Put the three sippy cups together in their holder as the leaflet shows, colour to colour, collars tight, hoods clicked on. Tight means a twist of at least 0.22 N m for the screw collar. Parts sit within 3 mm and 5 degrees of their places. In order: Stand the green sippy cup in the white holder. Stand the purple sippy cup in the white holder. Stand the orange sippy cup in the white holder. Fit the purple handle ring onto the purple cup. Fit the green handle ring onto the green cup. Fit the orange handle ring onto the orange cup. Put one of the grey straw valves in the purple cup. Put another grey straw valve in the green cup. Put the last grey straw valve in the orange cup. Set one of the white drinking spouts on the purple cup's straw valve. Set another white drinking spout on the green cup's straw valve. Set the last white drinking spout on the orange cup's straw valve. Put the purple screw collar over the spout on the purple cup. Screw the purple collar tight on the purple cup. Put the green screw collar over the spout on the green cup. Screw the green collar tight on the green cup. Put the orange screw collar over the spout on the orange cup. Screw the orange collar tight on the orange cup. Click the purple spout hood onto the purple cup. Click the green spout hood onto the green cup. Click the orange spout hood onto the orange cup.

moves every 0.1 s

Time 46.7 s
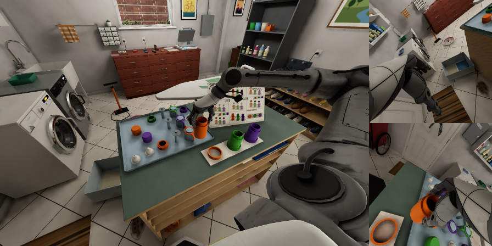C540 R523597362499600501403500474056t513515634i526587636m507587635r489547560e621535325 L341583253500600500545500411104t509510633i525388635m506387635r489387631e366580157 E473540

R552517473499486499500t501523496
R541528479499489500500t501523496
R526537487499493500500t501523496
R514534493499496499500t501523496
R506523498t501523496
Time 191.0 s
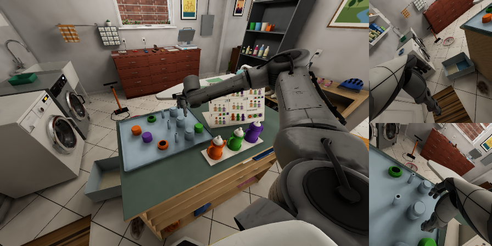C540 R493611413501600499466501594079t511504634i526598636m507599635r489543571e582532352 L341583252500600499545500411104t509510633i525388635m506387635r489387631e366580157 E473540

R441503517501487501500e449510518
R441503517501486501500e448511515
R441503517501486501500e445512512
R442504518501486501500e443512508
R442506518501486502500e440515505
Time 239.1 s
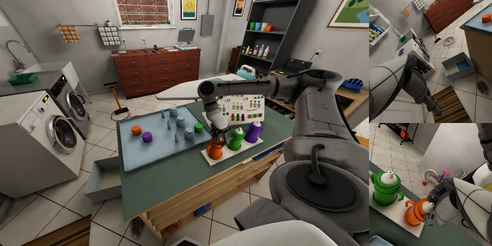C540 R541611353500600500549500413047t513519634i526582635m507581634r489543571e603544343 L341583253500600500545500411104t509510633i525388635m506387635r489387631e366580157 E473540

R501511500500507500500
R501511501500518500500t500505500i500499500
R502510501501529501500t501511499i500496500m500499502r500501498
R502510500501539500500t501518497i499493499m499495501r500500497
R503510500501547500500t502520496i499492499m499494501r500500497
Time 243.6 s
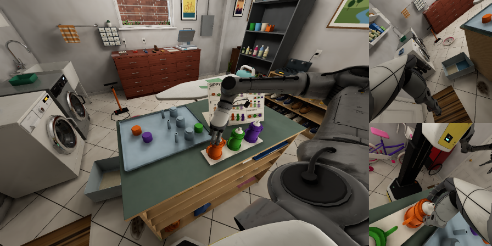C540 R540612353501600499440500420044t513519634i525579634m507579632r489544566e619536328 L341583253500600500545500411104t509510633i525388635m506387635r489387631e366580158 E473540

R502511499501550500500t501515498i500496500m499498502r500501497
R502511499500549500500t501514498m499499502r500501497
R502511498500544500500t501513498i500498500m500500502r500501497
R502510498500536500500t501509499
R502506498500520500500t500503500i500499500m500500501r500500501
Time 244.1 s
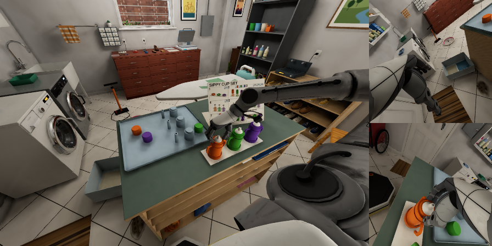C540 R540612354500600500400500490044t513518634i525578634m507578632r489545562e628526312 L341583253500600500545500411104t509510633i525388635m506387635r489387631e365580158 E473540

R502501498500507500500t500501500i500501500m500501500
R502496498t500499500
R501493498500498500500t500503500i501504501m500503503r500499509
R501493498500486500500i500502501m500504503
R501496499500472500500t501509499i500499500m500500501r500499505
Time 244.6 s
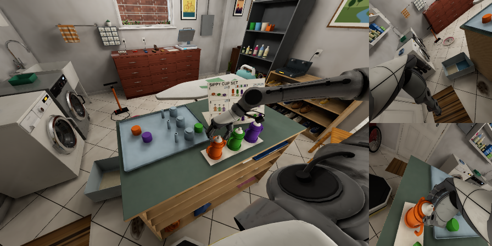C540 R541610353500600500401500488047t513519634i526581635m507582635r489544570e628524310 L341582253500600500545500411104t509510633i525388635m506387635r489387631e365580157 E473540

R500499500500460500500t500501500i500500501m500500501r500500502
R500500501500452500500i500501500e481521538
R500500500499449500500
R500499500500448499500
R500499499500448499500m500500499e470520538
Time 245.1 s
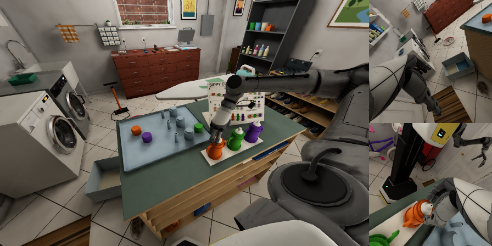C540 R541610352499600500445500417046t514520634i525582635m507582636r489544572e619535327 L341583253500600499545500411104t509510633i525388635m506387635r489387631e365580157 E473540

R500499499500449499500
R500499500500448499500
R500500500500450499500
R500500500500455499500
R500500499500464498500e480507516
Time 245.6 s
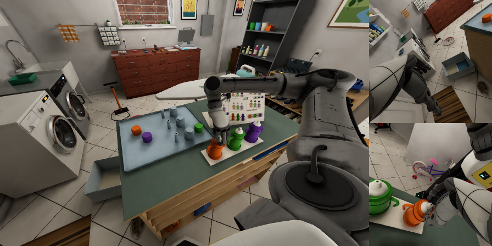C540 R541610353499600500532500405046t514520634i525582635m507582635r489544572e606543340 L341583252500600499545500411104t509510633i525388635m506387635r489387631e366580157 E473540

R500499499500479498500
R500499499500492499500
hold
hold
R501508500
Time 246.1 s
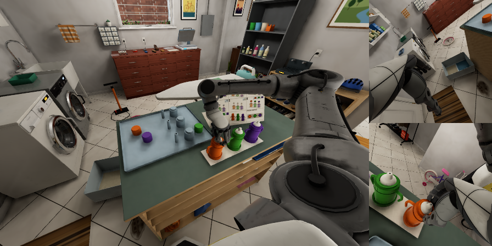C540 R541610353500600500550499413046t514520634i525582635m507582635r489544572e602543343 L341583252500600500545500411104t509510633i525388635m506387635r489387631e366580157 E473540

R501514500500501500500
R501512499500503500500i500499500
R501511500501508500500m500500502
R502512501501519500500
R502513501501532501500t500502500m500501504
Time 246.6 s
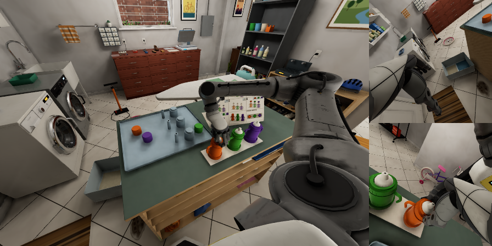C540 R541613353501600499537499407047t513518634i525581635m507581632r489544572e604545343 L341583253500600500545500411104t509510633i525388635m506387635r489387631e366580158 E473540

R502516500501543501500
R502518500501550500500t500503500m500502505
R503520501501553500500m500504506e526489475
R503521501501555500500t501506501
R503521501501555500500i501501501m500507508
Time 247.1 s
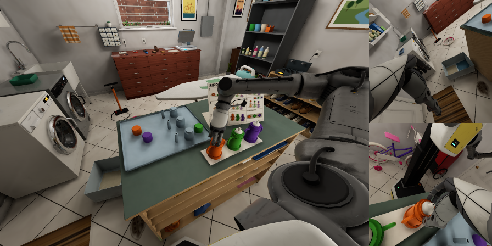C540 R540613354500600500450500414047t513515634i525581635m507576631r489544572e617538331 L341583253500600500545500411104t509510633i525388635m506387635r489387631e366580159 E473540

R504521501500553500500t501508500m500510508
R504521501499547500500t502510500m500512509
R504521500498539500500t502511500m500513509
R504520500498523500500t502512500m499514509
Rt502513500i499500500m499514508
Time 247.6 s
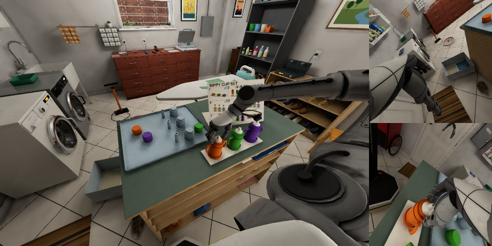C540 R540613354499600502405499469048t513515634i526582636m507576633r489544572e627528316 L341583253500600500545500411104t509510633i525388635m506387635r489387631e366580159 E473540

Rt502513499m498515507
R503521499497502498500t502514498m498515507
Ri500499499m498515507
Rt502514498m498515507
Rm499516507
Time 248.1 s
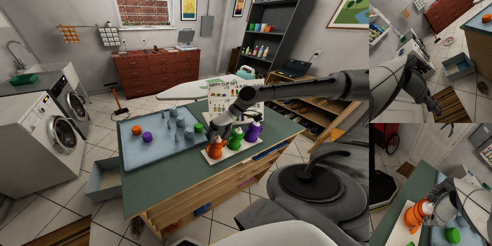C540 R540613354498600502404499472047t513517634i526582635m506578633r489544572e627528315 L341583253500600500545500411104t509510633i525388635m506387635r489387631e365580159 E473540

R503521498t502515499
R503520498m500516507
R503516498t503515499m500517507
R502511498497499498500t503515499
R502508498497490498500i500498500
R501506498498482498500t502513498
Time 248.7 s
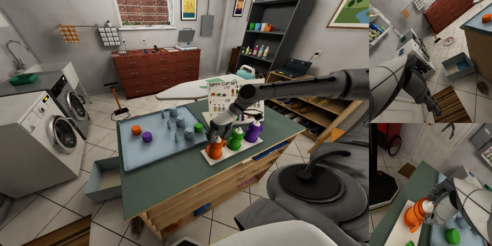C540 R540611354498600501406499466044t514523634i526584635m506582636r489544572e626528315 L341583253500600500545500411104t509510633i525388635m506387635r489387631e365580158 E473540

R501507497498486498500t502510498i499496500m501513504
Rt501508498i499494500
R502508497499498498500t501506499m502510503
Rt501503499m502509502
R502506498t500498500i500496499m502511501
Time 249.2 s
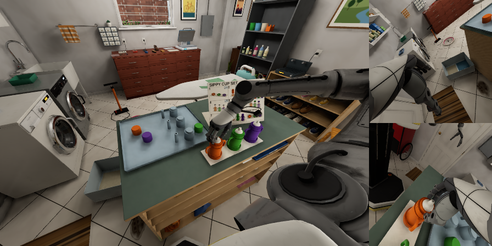C540 R540611353498600500411499455044t515526634i526586636m506587637r489544572e625530317 L341583253500600500545500411104t509510633i525388635m506387635r489387631e365580158 E473540

R502504498t499495500m502512501
R501501498t499495500i500498499m501504499
R500497498t499496500m500493498
Rt499497500i500501500m499490497
Rt499496500i500503500
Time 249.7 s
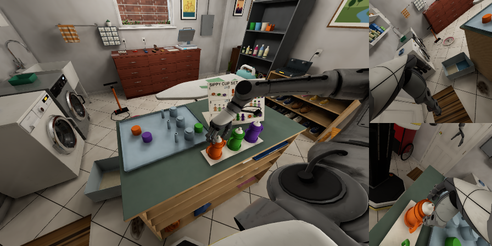C540 R541611352500600500411500455053t513518634i526583635m507590636r489544572e625529317 L341582253500600500545500411104t509510633i525388635m506387635r489387631e365580157 E473540

R501500499
hold
hold
hold
R497488500t499496500i500504500m500503500
R490477502t499493500i500508500m500507500
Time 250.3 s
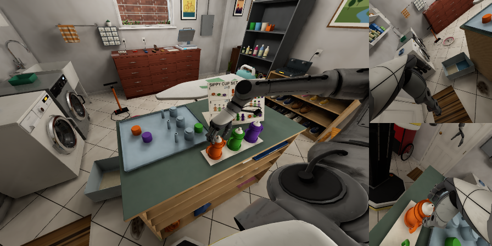C540 R540609353500600500411500454056t513515634i526587635m507588635r489544572e625529317 L341583253500600500545500411104t509510633i525388635m506387635r489387631e365580157 E473540

R475476506500501500500t498490500i500510500m500510500
R460481511t499491500i500509500m500509500e481511529
R451490514e473516538
R447499515e469519540
R447504515501501500500
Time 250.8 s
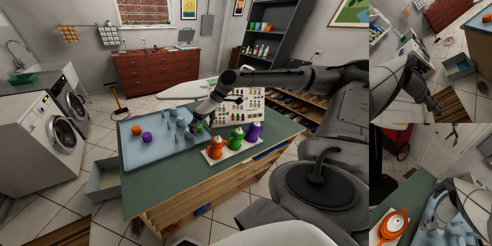C540 R519602359500600499411500455079t511504634i526598635m507599635r489544572e614535332 L341583253500600499545500411104t509510633i525388635m506387635r489387631e366580157 E473540

R447506514
R448506514501501501500
R448507514
R448507514501501501500e454514528
R447507514
